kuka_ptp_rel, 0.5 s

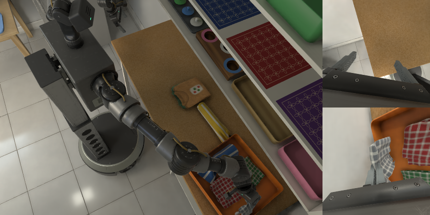R joints 88 82 -112 51 -49 -18 -120, 349 -939 987, 6 -63 -78, 1 78 -63, 3. L joints 102 67 -117 134 -55 -24 112, 443 341 995, 39 -16 -90, -59 -80 -11, 110. Torso joints 813. Base. Camera -63 -752 2175, 27 35 -90, 82 -57 2

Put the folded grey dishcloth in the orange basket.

R: PTP_REL {A1 -4.12, A2 -3.27, A3 -0.06, A4 -2.71, A5 -2.56, A6 5.21, A7 3.72}
R: GRIP(0.0)
L: PTP_REL {A1 0.03, A2 0.07, A3 0.00, A4 0.12, A5 -0.03, A6 -0.05, A7 0.03}
